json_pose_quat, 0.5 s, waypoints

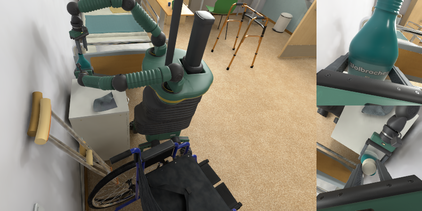R 583 -188 1012, 0 1 -100, 68 73 0, 39. L 609 -226 833, 6 -94 -34, -100 -7 1, 96. Base. Camera 419 992 1708, -23 -64 -73, -97 24 10
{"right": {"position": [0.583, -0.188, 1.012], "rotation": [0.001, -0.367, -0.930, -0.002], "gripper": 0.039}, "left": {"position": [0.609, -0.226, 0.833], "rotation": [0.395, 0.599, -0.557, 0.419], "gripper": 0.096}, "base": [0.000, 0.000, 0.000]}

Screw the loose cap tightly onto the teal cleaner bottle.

{"right": {"position": [0.608, -0.211, 0.990], "rotation": [0.000, -0.367, -0.930, -0.002], "gripper": 0.029}, "left": {"position": [0.609, -0.226, 0.832], "rotation": [0.395, 0.599, -0.557, 0.418], "gripper": 0.087}}
